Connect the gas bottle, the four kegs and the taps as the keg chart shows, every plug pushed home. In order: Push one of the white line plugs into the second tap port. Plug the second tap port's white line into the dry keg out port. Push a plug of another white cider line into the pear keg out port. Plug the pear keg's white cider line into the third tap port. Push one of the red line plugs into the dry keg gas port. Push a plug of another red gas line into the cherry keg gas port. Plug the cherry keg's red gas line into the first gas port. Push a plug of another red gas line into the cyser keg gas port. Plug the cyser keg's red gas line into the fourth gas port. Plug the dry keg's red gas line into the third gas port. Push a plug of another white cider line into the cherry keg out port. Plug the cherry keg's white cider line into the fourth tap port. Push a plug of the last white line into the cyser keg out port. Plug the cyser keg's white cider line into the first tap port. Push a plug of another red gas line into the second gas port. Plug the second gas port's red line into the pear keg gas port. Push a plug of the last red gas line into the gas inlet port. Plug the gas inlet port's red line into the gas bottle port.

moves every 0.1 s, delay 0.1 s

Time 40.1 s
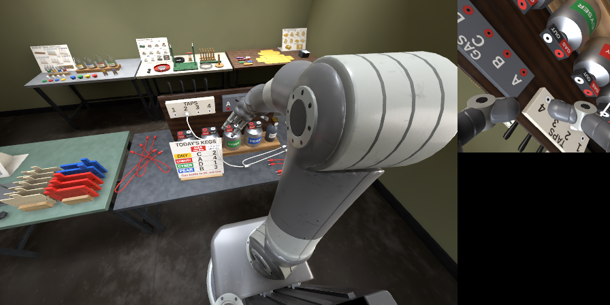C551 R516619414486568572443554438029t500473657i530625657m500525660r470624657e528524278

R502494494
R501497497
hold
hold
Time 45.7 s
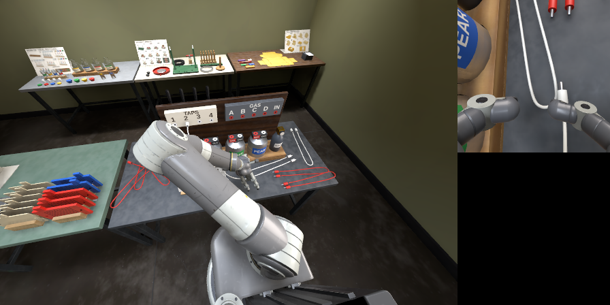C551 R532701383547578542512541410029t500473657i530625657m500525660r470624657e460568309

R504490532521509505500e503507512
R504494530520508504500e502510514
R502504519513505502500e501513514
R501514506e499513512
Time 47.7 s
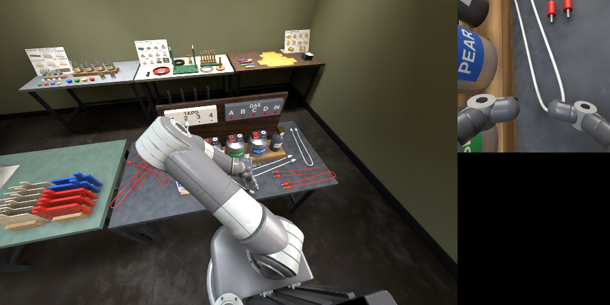C551 R534701379547577544507547412029t500473657i530625657m500525660r470625657e462566309

R494516477478493496500
R493517478478493497500
R494520478479493497500
R494520479481494497500
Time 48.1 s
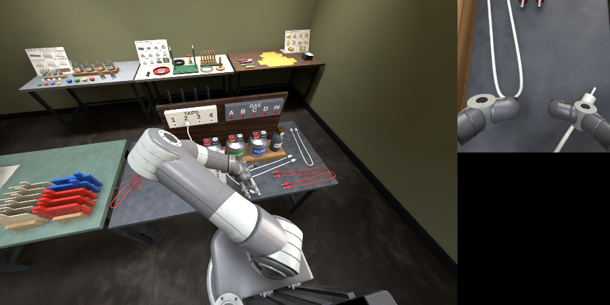C551 R531708368548585522518515403029t500473657i530625657m500525660r470625657e456573306

R496513487488496498500
R499504496
R500500500499500500500
hold
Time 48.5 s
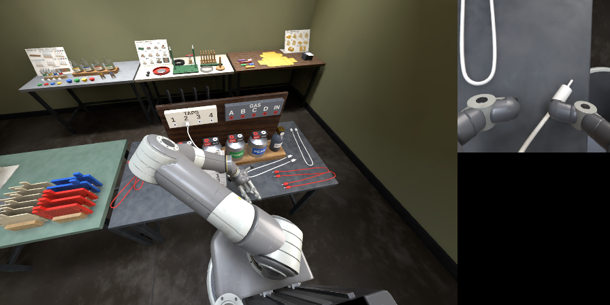C551 R529713362550586510525497403029t500473657i530625657m500525660r470625657e453578307

hold
R503493495500504500500t500499501
R504488489500508500500
R498494482500515500500t500499500e497498492
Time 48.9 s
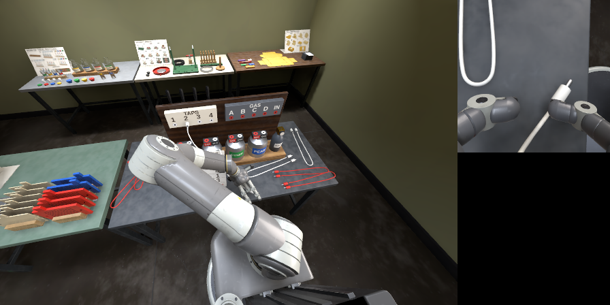C551 R529712361550586508522496403029t500473658i530625657m500525660r470625657e453578306

R491502478500521501500e493507493
R489508485500518501500e492512497
R491509495499511500500e495512503
R495506499
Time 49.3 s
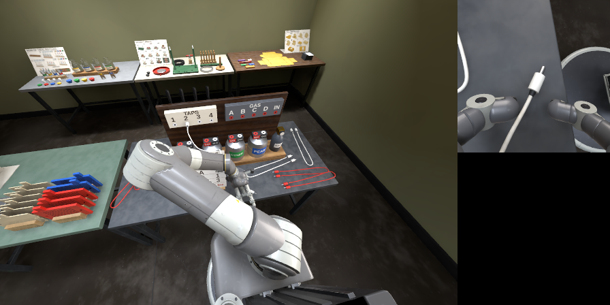C551 R527712354550587496497497400030t500472658i530625657m500525660r470625657e451579303

hold
hold
hold
R506506500
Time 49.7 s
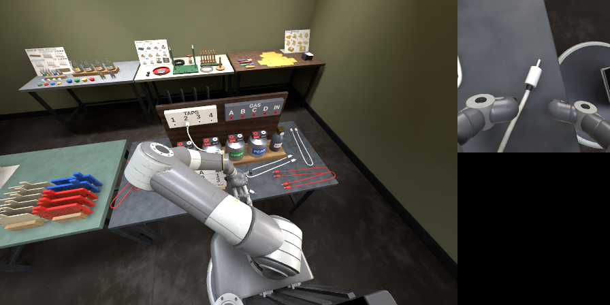C551 R525713353550587493493496400030t500472658i530625657m500525660r470625657e450581304

R511512500
R513515500
R512514500
R513514499501501500500
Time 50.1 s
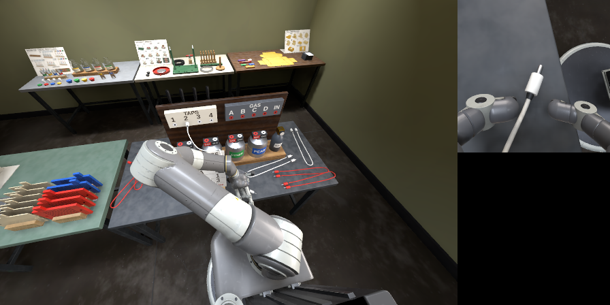C551 R529717353550587493494496400030t500472658i530625657m500525660r470625657e451584308

R512514499
R508513499
R505511500
R502509500
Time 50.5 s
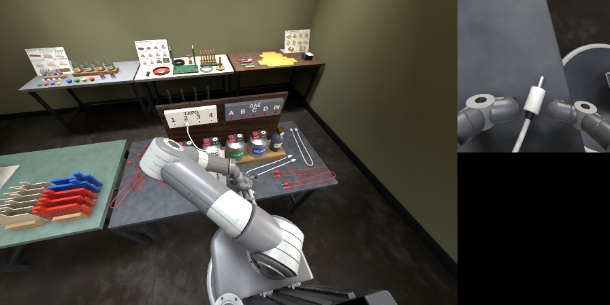C551 R534724353550587493493496400030t500472658i530625657m500525660r470625657e453588314

R500508500t500504500m500496500
R500505500t500505500m500495500
Rm500495500
R499505499m500495500
